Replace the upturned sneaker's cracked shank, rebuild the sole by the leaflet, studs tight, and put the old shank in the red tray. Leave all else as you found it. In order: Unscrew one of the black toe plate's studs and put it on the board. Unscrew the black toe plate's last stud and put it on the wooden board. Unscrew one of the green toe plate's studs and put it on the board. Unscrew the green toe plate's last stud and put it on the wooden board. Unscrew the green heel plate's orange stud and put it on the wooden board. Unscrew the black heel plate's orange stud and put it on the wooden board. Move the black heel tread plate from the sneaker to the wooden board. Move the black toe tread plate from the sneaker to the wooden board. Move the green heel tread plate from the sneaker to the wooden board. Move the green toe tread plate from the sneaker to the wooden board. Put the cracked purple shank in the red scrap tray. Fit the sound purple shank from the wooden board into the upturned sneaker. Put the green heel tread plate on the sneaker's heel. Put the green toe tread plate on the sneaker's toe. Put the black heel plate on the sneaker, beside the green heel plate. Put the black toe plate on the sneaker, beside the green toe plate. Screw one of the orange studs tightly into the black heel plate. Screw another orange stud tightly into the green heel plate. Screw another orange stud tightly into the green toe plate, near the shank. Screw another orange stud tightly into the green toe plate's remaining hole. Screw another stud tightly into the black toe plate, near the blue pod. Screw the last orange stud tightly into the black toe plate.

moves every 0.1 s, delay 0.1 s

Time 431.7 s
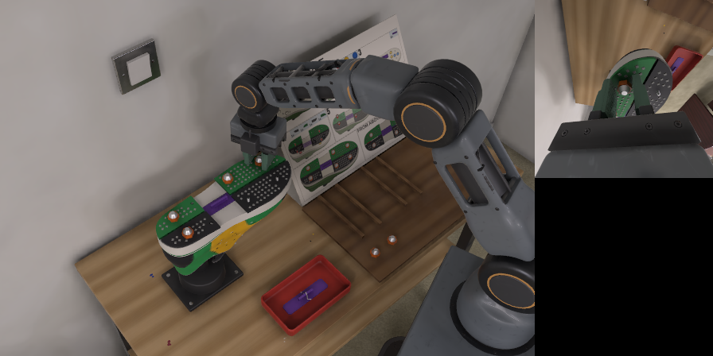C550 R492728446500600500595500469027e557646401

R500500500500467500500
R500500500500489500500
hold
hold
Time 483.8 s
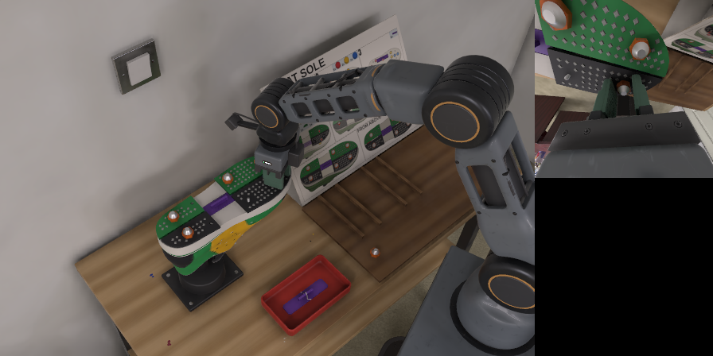C550 R501729435500600500539500592027e564639394

R500500500500477500500
R500500500500456500500
R500500500500447500500
R500500500500446500500
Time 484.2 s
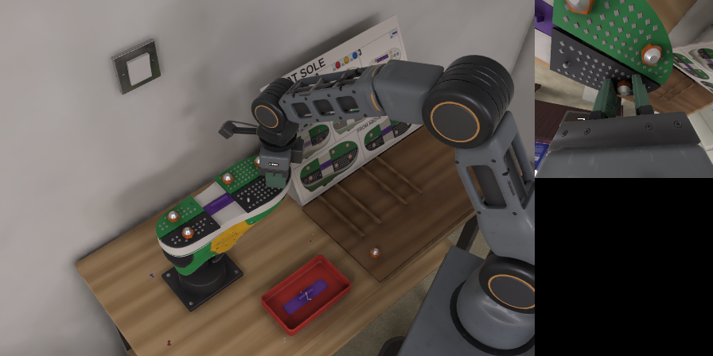C550 R501729435500600500505500600027e564639394

R500500500500446500500
R500500500500446500500
R500500500500445500500
R500500500500445500500
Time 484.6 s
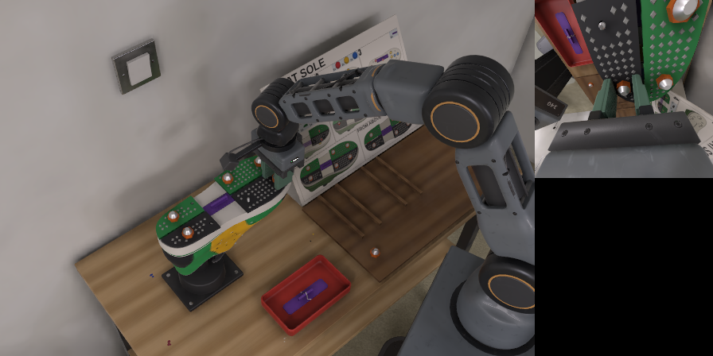C550 R501729435500600500429500571027e564639394

R500500500500446500500
R500500500500446500500
R500500500500446500500
R500500500500446500500
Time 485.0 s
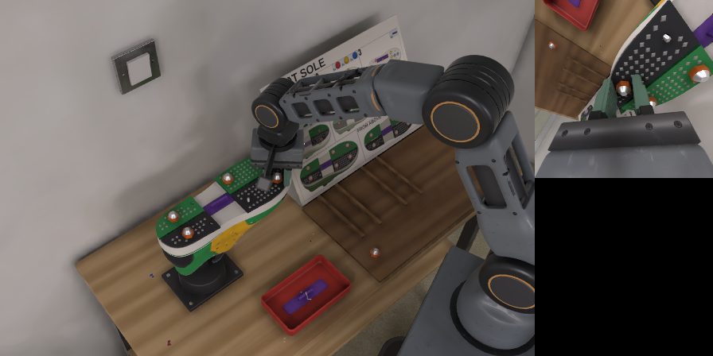C550 R501729435500600500400500495027e564639394

R500500501501445500500
R500500501501445500500
R500500500500446500500
R500500499500446499500
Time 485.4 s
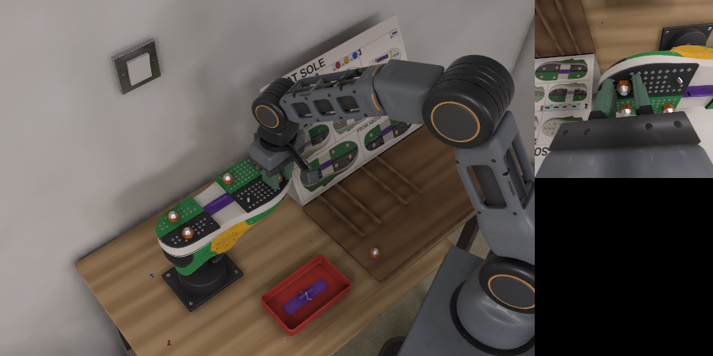C550 R501729435500600500437500422027e564639394

R500500500500446500500
R500500500500446500500
R500500500501446500500
R500500500501449500473
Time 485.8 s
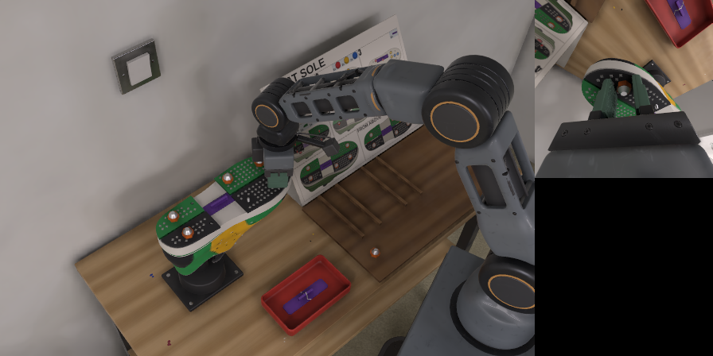C550 R501729435500600500515500401027e564639394

R500499500500468500500
hold
R500500500500499500500
hold
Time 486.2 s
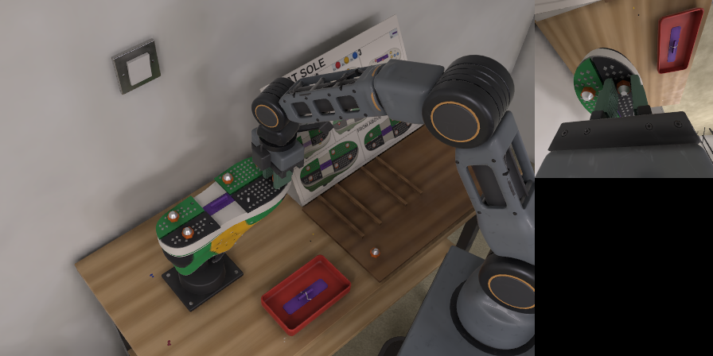C550 R501729435500600500560500420019e564639394

hold
R500500500500504500500
R500500500500524500500
R500500500500545500500
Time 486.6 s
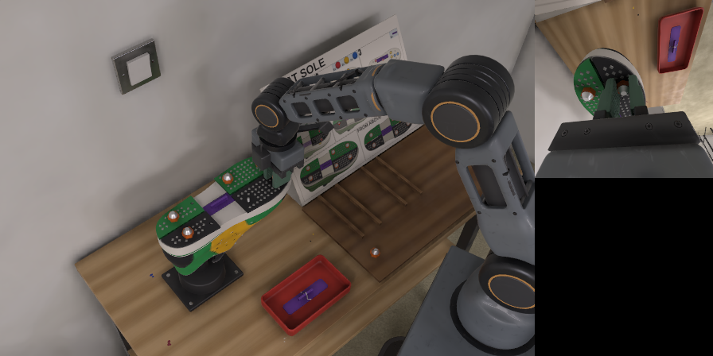C550 R501729435500600500558500419018e564639394

R500500500500554500500
R500500500500555500500
R500500500500556500500
R500500500500556500500
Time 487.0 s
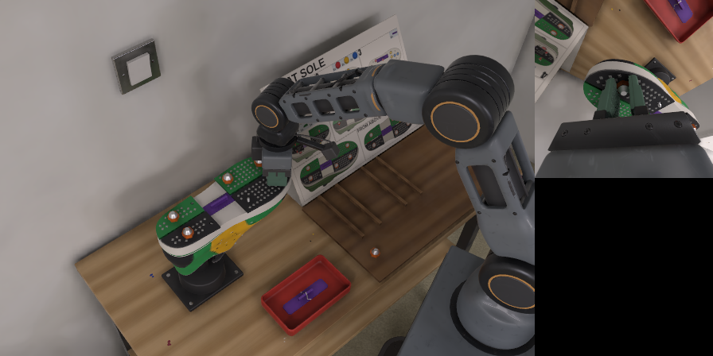C550 R501729435500600500486500401018e564639394

R500500500500555500500
R500500500500555500500
R500500500500556501500
R500500500500556501500
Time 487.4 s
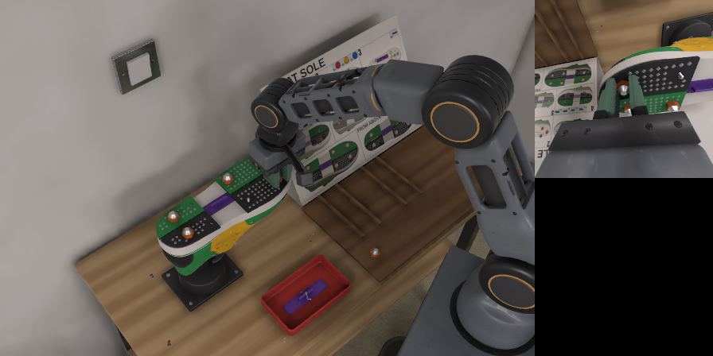C550 R501729435500600500416501446018e564639394

R500500500500556501500
R500500500500556501500
R500500500499556501500
R500500500499556501500
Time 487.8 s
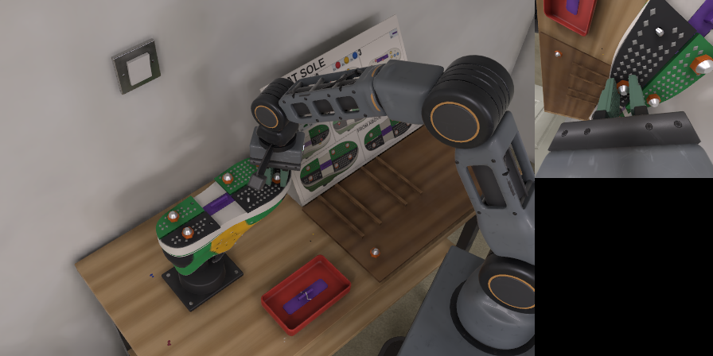C550 R501729435500600500404500529018e564639394

R500500500500556500500
R500500500500556500500
R500500500500556500500
R500500500500552500500
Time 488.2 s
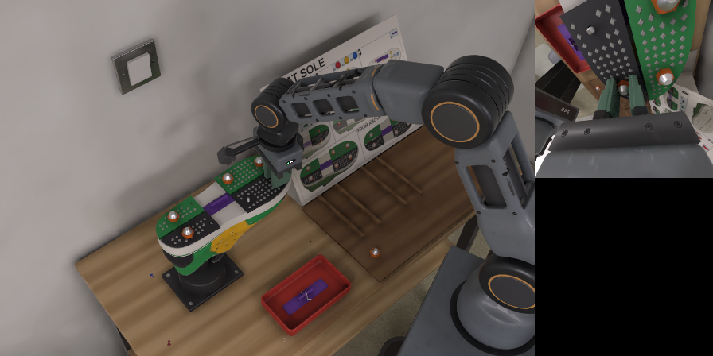C550 R501729435500600500459500591018e564639394

R500500500500532500500
R500500500500512500500
hold
hold
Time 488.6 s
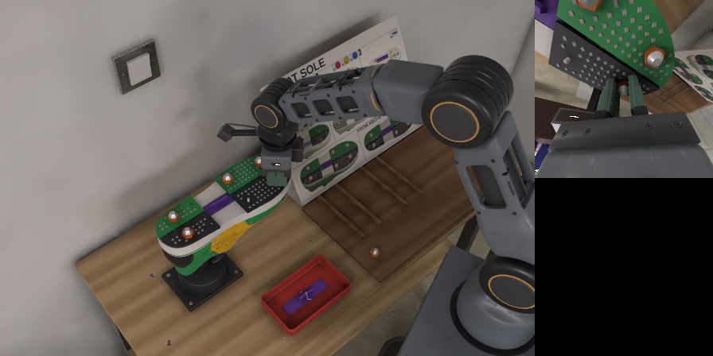C550 R501729435501600500508500600018e564639394

R500500500500500501512
hold
hold
hold
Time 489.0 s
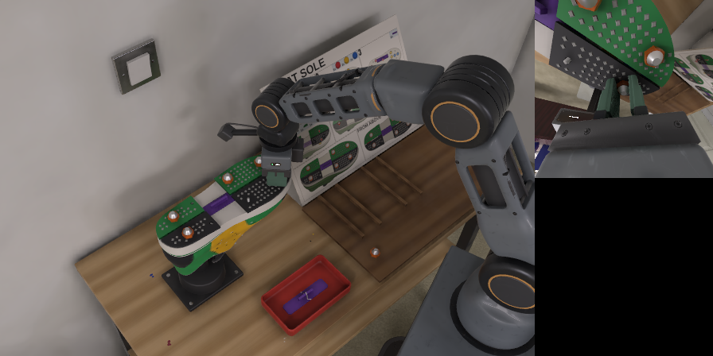C550 R501729435500600500508500600018e564639394

hold
hold
hold
hold
R500489500500487500500
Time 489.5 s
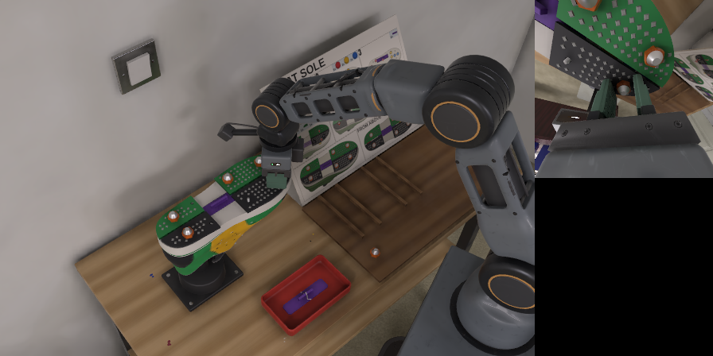C550 R501729435500600500508500600030e564639394

R502479499500472500500
R512478497500461500500
R522483496500454500500
R530491494500452499500
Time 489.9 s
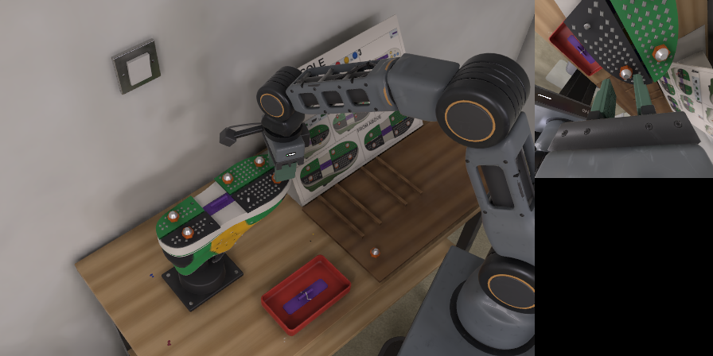C550 R505721434500600500462500593030e568636392

R534498493501452499500
R532503494500452500500
R528506495500451500503
R525511495500450499500
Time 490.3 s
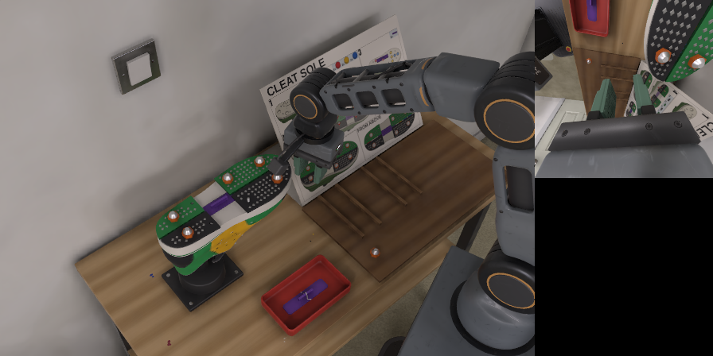C550 R519721431500600500410500543030e578631386

R525516495500450499500
R526521495500450500500
R526526495500449500500
R526532495500450500500
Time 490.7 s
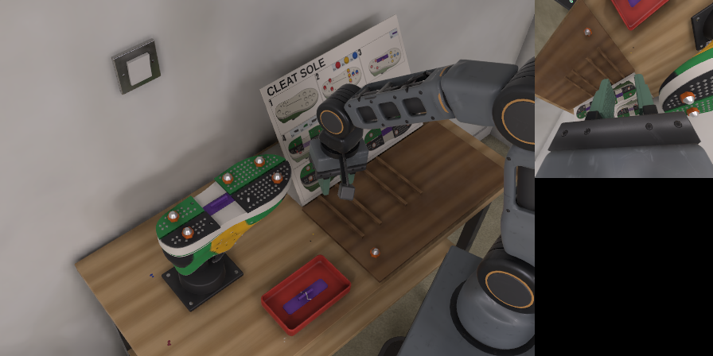C550 R530729429500600500406500467033e583630384

R526536495501450500500
R525539495501451499500
R524540495500451499500
R521539496500451500500
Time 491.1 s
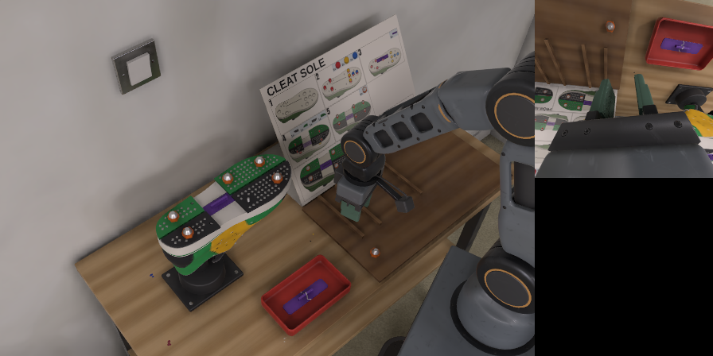C550 R542745426500600500454500411033e582630387

R520537496501451500500
R520536496501450500500
R519534496500451500500
R516529497500459500500
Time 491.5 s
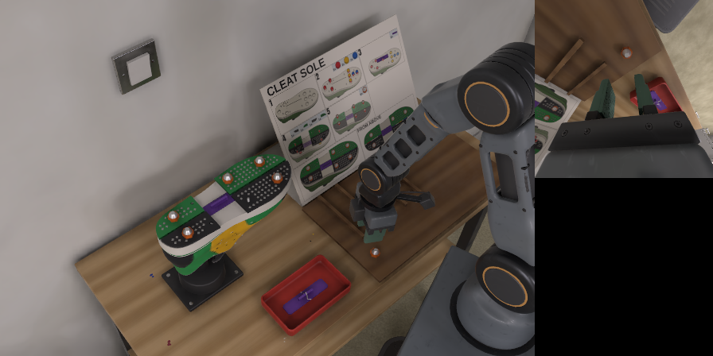C550 R551762424500600500529500404033e576634396

R512522498501468500500
R507512499501482500500
hold
hold
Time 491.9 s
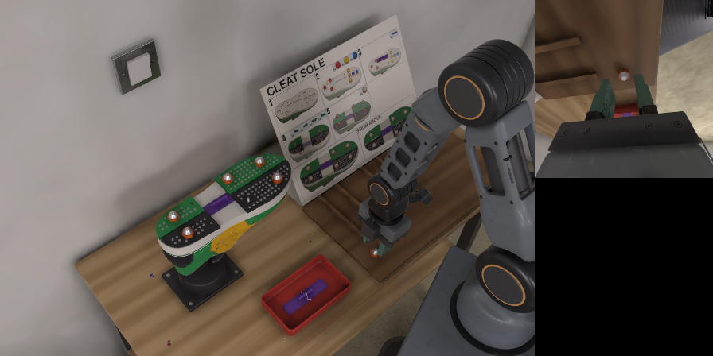C550 R555770423499600500563500422033e572639403

hold
R500511500
R500521500500500499500
R499521500
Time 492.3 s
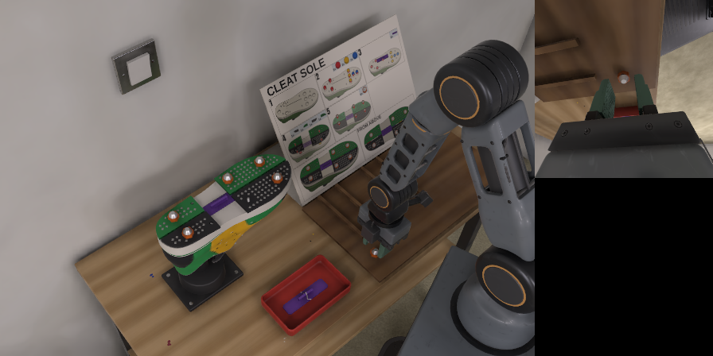C550 R555773423500600500563500422033e571640405

R499515500
R500507500
hold
hold
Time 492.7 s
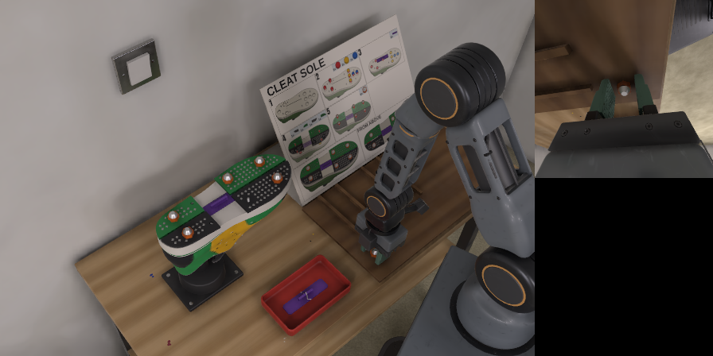C550 R555778423500600500563500422033e566645410

R500500500500500500467
hold
hold
hold
hold
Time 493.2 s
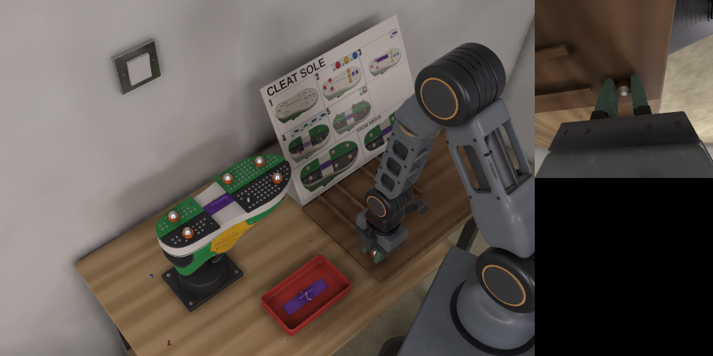C550 R555779423500600500563500422019e566645410

hold
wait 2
R500489500500494500500
R498476499500488500500
R490466496500482500500
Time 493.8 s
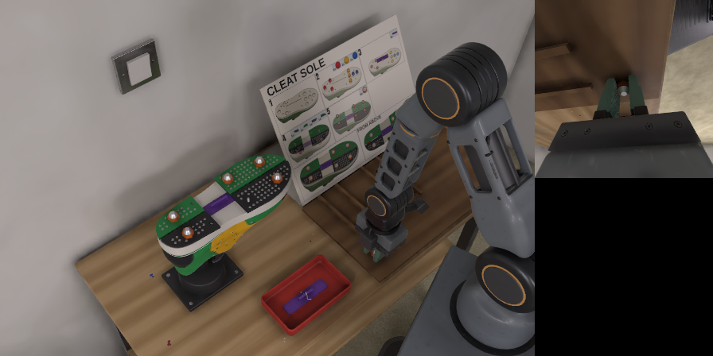C550 R555777423500600500566500425018e567644408

R480459494500477500500
R470455492499473500500
R464453490499471500500
R462452489500470500500
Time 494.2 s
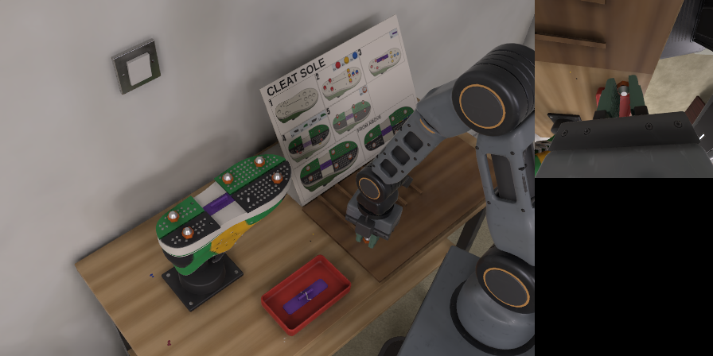C550 R547759421500600500587500451018e575634393

R461452489500471500500
R460453490499473500500
R458454491499473500500
R455457494499471500500
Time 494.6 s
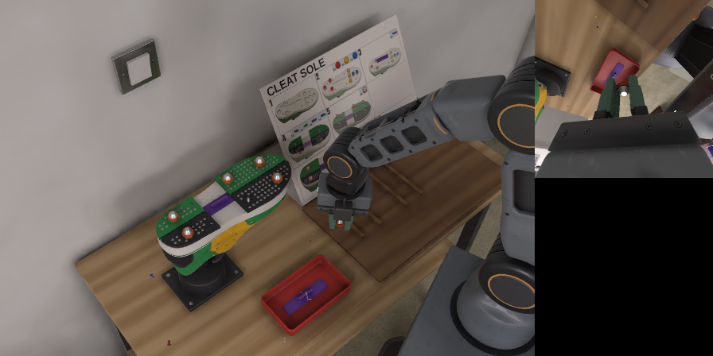C550 R530738417500600501600500493018e581630382

R452462497499469500500
R446471504500465500500
R443481510500461500500
R444494514500464500500
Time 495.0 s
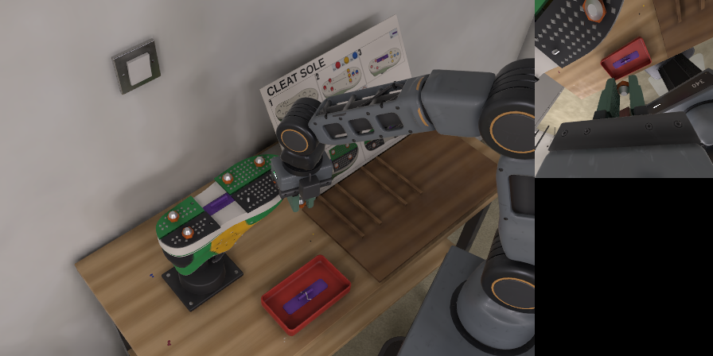C550 R508721416501600500592499540018e576631383

R450505515500470501500
R468514511500477501500
R486520505500484501500
R496514502500492501500
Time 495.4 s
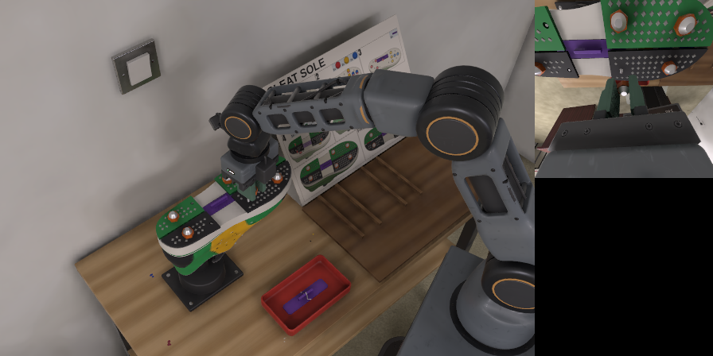C550 R488722422501600500564499577018e560640389

hold
hold
R501500500500500500500
R500501500
R500502500
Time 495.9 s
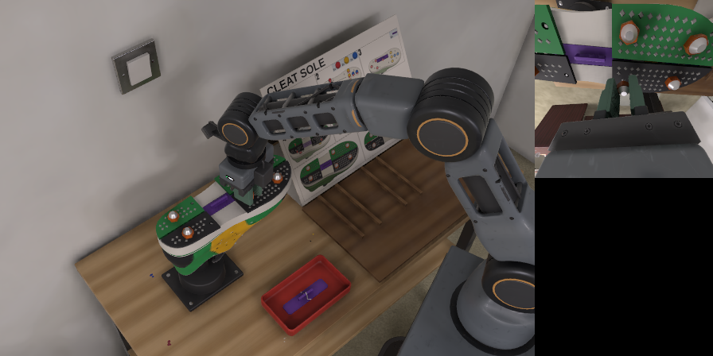C550 R487726422500600500558500582018e558641390

R500504500
R500506500
R500507500
hold
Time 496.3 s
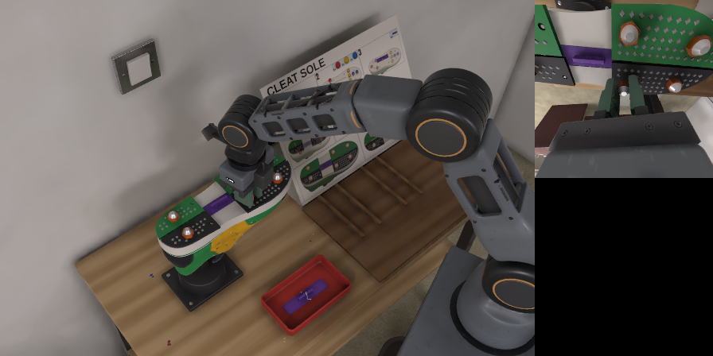C550 R487727422500600500558500582018e557641390

hold
R501501500500523500500
R501502500500547500500
R500502500500555500500
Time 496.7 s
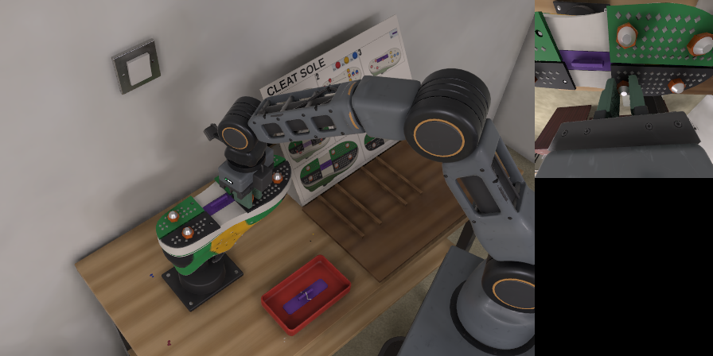C550 R487728422500600500569500573018e557641390

R500502500499555500500
R500502499499555500500
R500502499499556500500
R499502500499556500500
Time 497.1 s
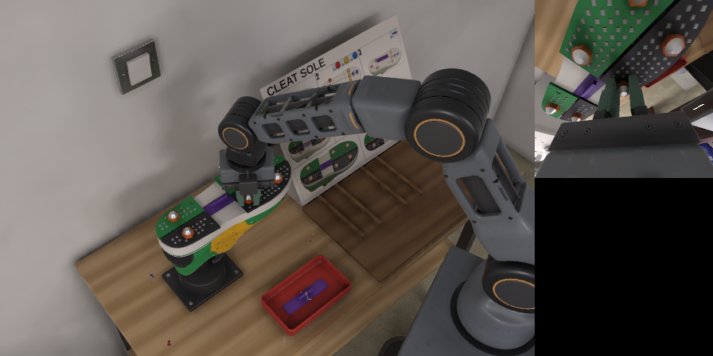C550 R487728422500600500600500498018e557641390

R499502500499555500500
R499502500499555500500
R499502500499556500500
R498502500499556500500
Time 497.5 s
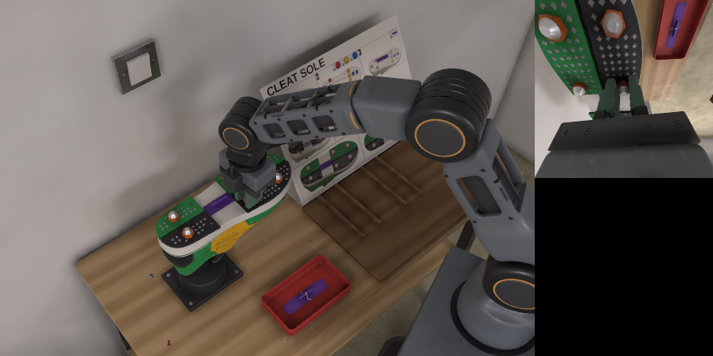C550 R488728422500600500565500424018e557641390

R498502500499555500500
R498502500500555500500
R498501500500556500500
R498502501499556501500
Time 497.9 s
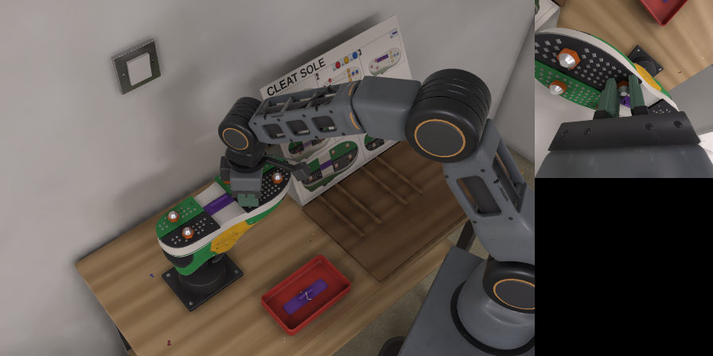C550 R488728422500600500486500401018e557641390

R498502501500555501500
R498501501500555501500
R498501501500556501500
R498501501500556501500
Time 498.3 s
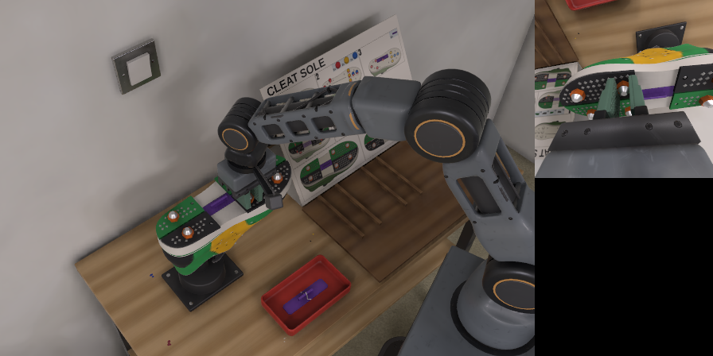C550 R488728422500600500417500445018e557641390

R499501501500555501500
R499501502500556501500
R499501502500556501500
R499501502500555501500
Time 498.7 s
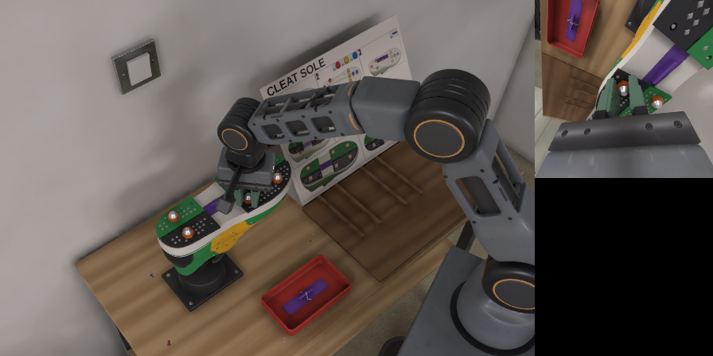C550 R487728422500600500404500526018e557641390

R499501501500555501500
R500501501500556500500
R500501501500556500500
R500501501500555500500
